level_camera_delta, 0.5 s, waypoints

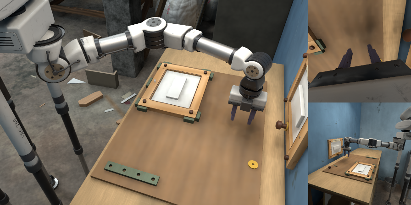R 294 662 630, 0 100 0, 93 0 -36, 46. Base. Camera 1594, -1 68 74, 100 2 0

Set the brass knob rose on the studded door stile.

R522513367500493500500 B500500500
